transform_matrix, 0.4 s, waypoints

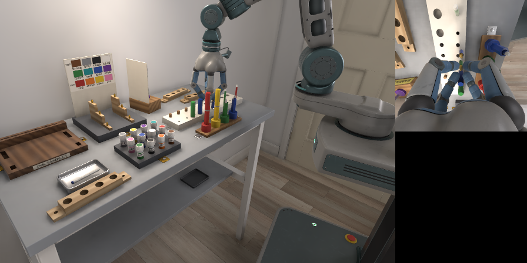R 552 74 83, 1 0 -100, -52 85 -1, 18, tips 0 -19 158, 19 0 158, 0 19 158, -18 0 157. Base. Camera 173 850 408, 41 -77 -48, -87 -49 4
matrix: -0.854 -0.520 0.008 0.552 -0.520 0.854 -0.002 0.074 -0.006 -0.006 -1.000 0.083; gripper: 0.018; thumb: 0.000 -0.019 0.158; index: 0.019 0.000 0.158; middle: 0.000 0.019 0.158; ring: -0.018 0.000 0.157
base: 0.000 0.000 0.000

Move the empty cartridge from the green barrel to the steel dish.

matrix: -0.854 -0.521 0.005 0.509 -0.521 0.854 -0.002 0.085 -0.003 -0.005 -1.000 0.137; thumb: 0.000 -0.017 0.157; middle: 0.000 0.018 0.158; ring: -0.019 0.000 0.157
